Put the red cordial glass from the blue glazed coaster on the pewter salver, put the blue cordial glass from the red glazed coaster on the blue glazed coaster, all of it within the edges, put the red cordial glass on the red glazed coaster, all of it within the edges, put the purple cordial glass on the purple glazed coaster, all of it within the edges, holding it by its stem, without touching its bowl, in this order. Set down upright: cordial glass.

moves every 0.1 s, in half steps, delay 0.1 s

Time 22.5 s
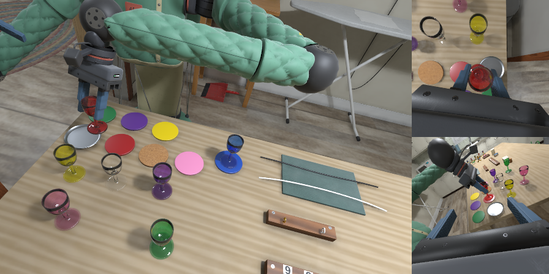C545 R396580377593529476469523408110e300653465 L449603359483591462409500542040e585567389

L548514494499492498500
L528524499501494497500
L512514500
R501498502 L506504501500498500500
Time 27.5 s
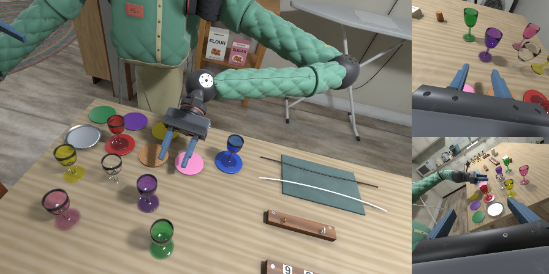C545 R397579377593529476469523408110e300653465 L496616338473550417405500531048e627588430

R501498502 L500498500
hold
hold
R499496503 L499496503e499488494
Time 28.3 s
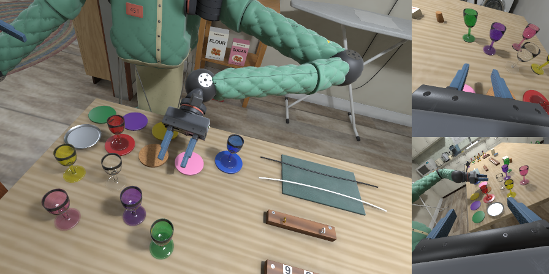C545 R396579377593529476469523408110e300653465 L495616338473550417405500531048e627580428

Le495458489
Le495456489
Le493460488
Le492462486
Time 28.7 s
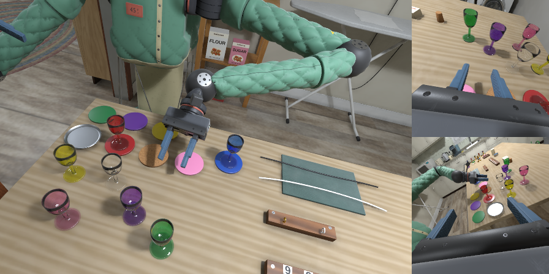C545 R397579377593529476469523408110e300653465 L496616338473550417405500531048e627572427

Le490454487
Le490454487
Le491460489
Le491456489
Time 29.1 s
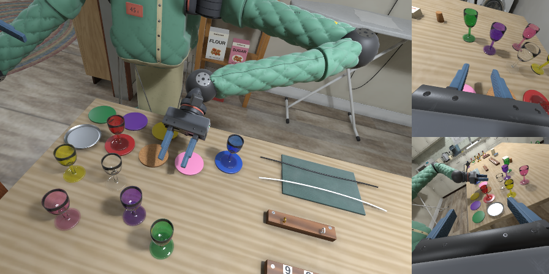C545 R397579377593529476469523408110e300653466 L495616338473550417405500531048e626562426

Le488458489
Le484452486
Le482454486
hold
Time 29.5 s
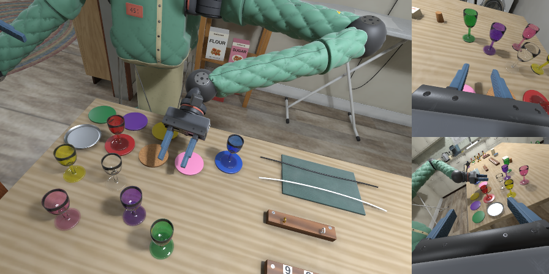C545 R396579377593529476469523408110e300652466 L495616338473550417405500531048e624553425

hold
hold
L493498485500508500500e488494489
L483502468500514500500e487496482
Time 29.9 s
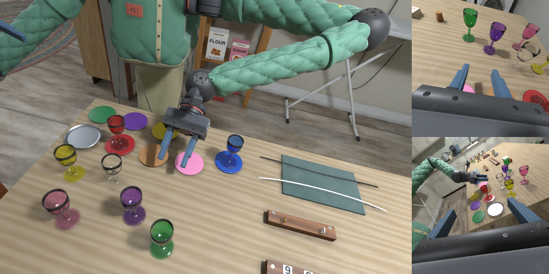C545 R397579377593529476469523408110e300653465 L495616338473550418405500531048e623551424

L474504450500522500500e487516480
L469508442500526500500e484528475
R501498502 L464506431500532500500e478530469
L461506430500532500500e472516463
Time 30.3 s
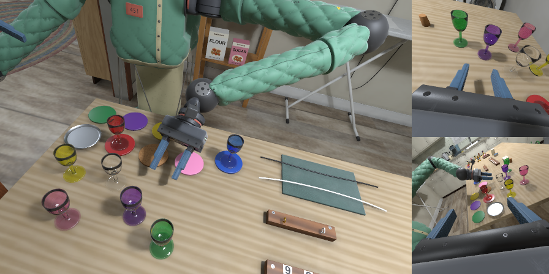C545 R396579377593529476469523408110e300653465 L489618327460550423411501546048e620554420

L463510436501530502500e465512458
L463510445498526501500e466514460
L470514455
L472518463498506501500
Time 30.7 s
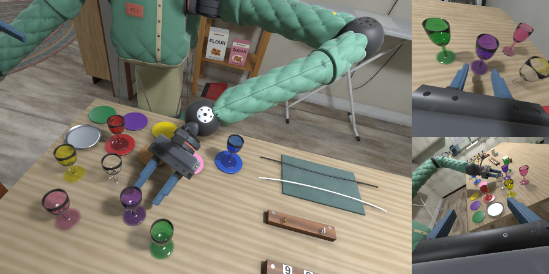C545 R396579377593529476469523408110e300653465 L483620315447550432421500561048e616556415

L479514473
L485512483500500500460
L493506493500500500460
L498500497500500500460
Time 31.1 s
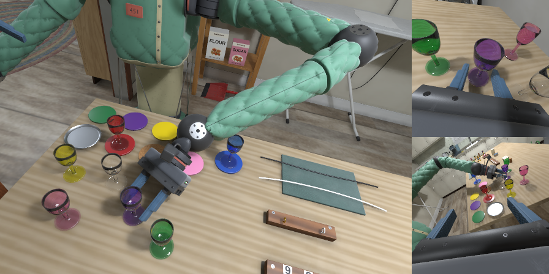C545 R396579377593529476469523408110e300653465 L478624309445550433423500563036e611559409

L500496500500500500475
hold
L501496502
hold
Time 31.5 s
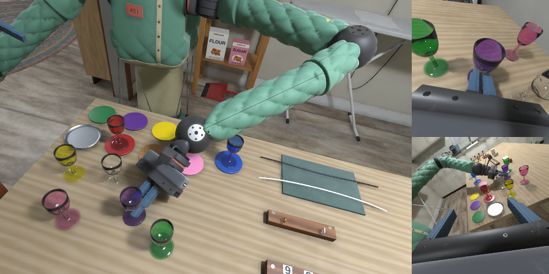C545 R396579377593529476469523408110e300653465 L477624308445550433423500563007e610559409

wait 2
L502472503
L504448510500498500500e499466503
L517434534500488500500e517470520
L529442562500478500500e533492534
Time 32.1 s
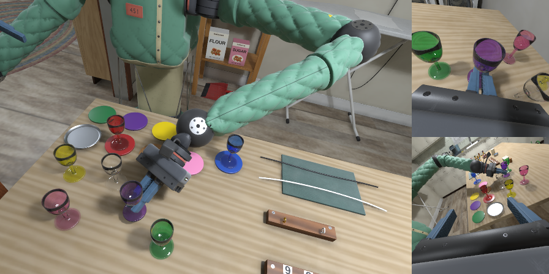C545 R396579377593529476469523408110e300653466 L478616311447550431421500561007e612554411

L542464580500470500500e541518540
L545482583500466500500e532526532
L542496587500462500500e521526522
L534500589500460500500e512522511
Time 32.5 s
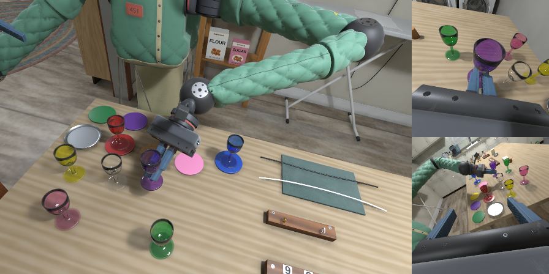C545 R396579377593529476469523408110e300653466 L487612327464550421409500541007e620558419

L519498592500460500500e496516493
L501498593500460500500e477510470
L480498590499460498500e449506440
L465500583499462498500e424506420
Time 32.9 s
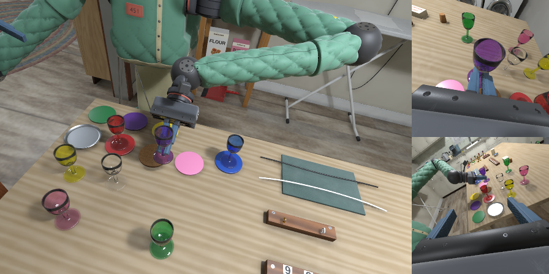C545 R397579377593529476469523408110e300653466 L489611345487550414401500515007e617559416

L451500580500462500500e403506405
L449502577502460499500e390510399
L444498577502460499500e369490395
L444498580500460500500e348452399
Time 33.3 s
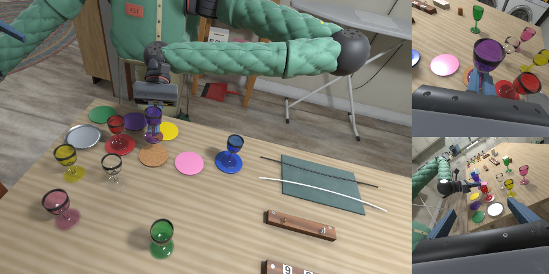C545 R396579377593529476469523408110e300653465 L479612361510551414401500488007e596559397

L445498579499460498500e333424409
L447500578501462497500e326412425
L452504570502466499500e331400447
L458506561500468500500e338392467
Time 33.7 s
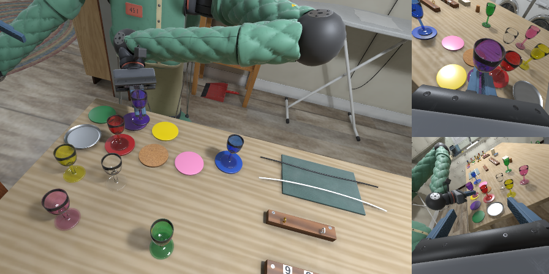C545 R396580377593529476469523408110e300653466 L469613377532550420407500463007e562541382

R504496502 L472512546500474500500e372418483
L483516529502482499500e416454491
L495512515503490501500e457484496
Le483496499
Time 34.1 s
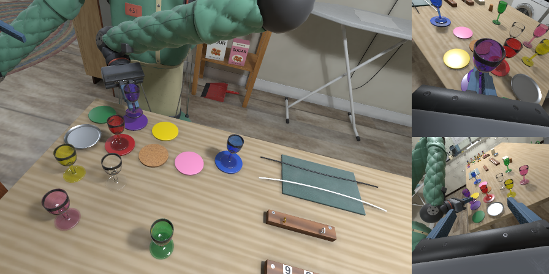C545 R396579377593529476469523408110e300652465 L464615383543550425413501451007e543529380

hold
L499496503
hold
hold
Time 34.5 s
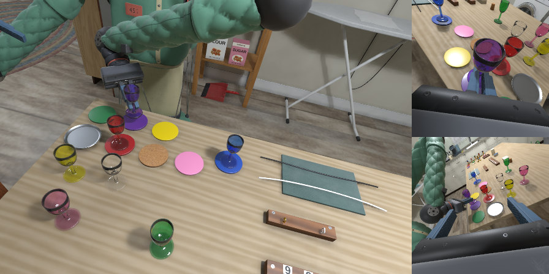C545 R396579377593529476469523408110e300653465 L464615383543550425413501451007e542529380

L501512502e481490500
L501526502e463478502
L501530502e459478502
L500526504e469486500
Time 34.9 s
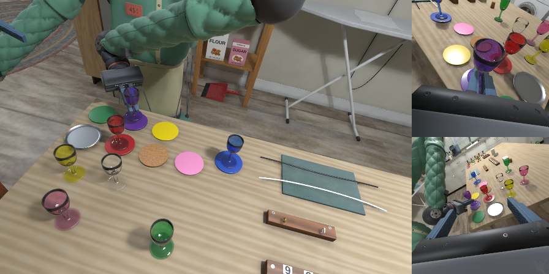C545 R396579377593529476469523408110e300652465 L464619383543550425413501451007e539526380

L502518503e475486501
L504512502500500500540e478486502
L501504502500500500540e487492501
L501500502500500500540e497500499
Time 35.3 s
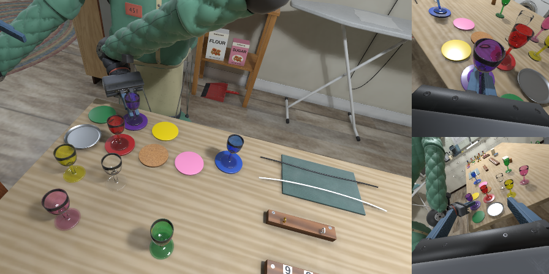C545 R396579377593529476469523408110e300653465 L464623383543550425413501451026e532522381

L501498502500500500522e499502498
hold
hold
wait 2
L492484517e474476507
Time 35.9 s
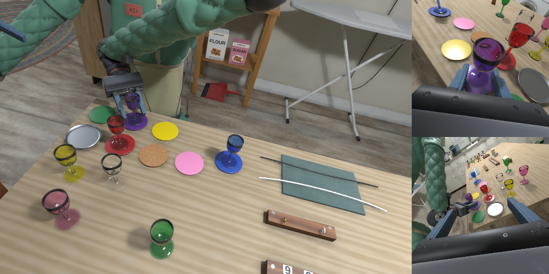C545 R396579377593529476469523408110e300653465 L464623383543550425413501451048e532522381

L481472538e447450514
L468454558e421422528
L463444565e406392549
L468428558e421382563
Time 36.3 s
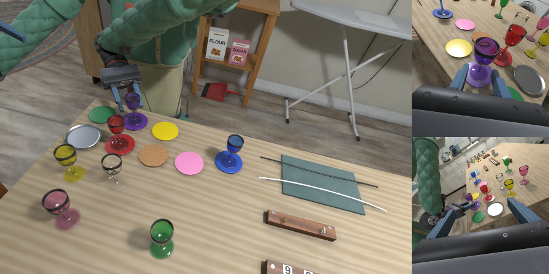C545 R396579377593529476469523408110e300653465 L459617392543550425413501451048e517506388

L476418545e467406556
L486408535501498502500e509432544
L490406525e526442542
L491410520e513420563
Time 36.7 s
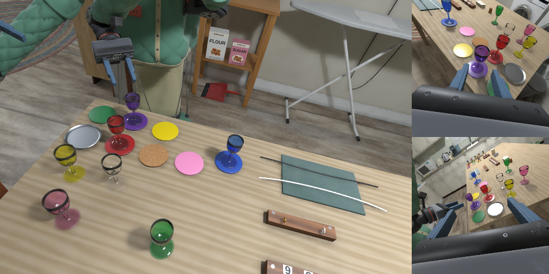C545 R396579377593529476469523408110e300653465 L455603400543550425413501451048e514491396

L490422518e492402585
L491436515e484404588
L494454513e494442558
L500474504e502478522
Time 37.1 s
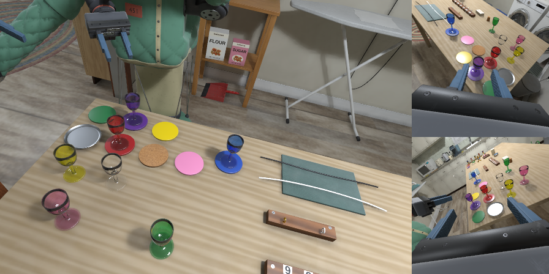C545 R396579377593529476469523408110e300653465 L452585404543550425413500450048e514470416

L503490501
hold
hold
hold
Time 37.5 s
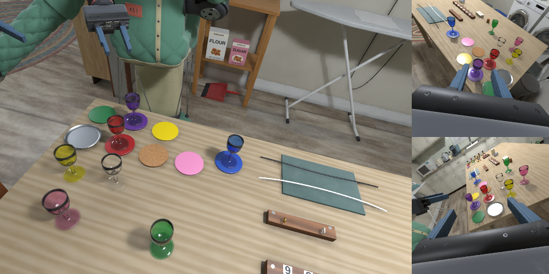C545 R397580377593529476469523408110e300653465 L452584404543550425413501450048e515469416

hold
hold
hold
hold
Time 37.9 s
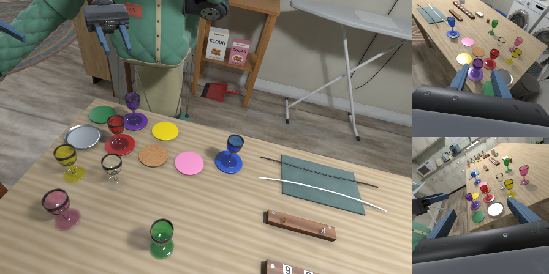C545 R396579377593529476469523408110e300653465 L452584404543550425413501450048e515469416

hold
hold
hold
L502498503
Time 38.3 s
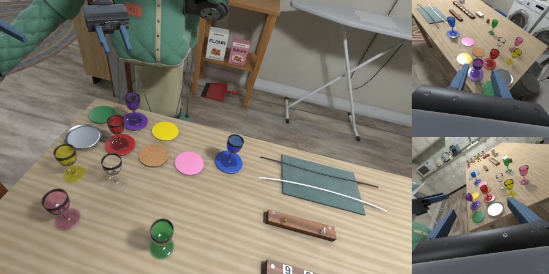C545 R396579377593529476469523408110e300653465 L452584404543550425413501450048e515469416

hold
hold
hold
hold
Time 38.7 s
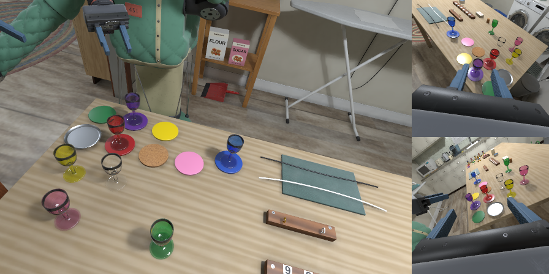C545 R396579377593529476469523408110e300653465 L452584404543550425413500450048e515469416

done
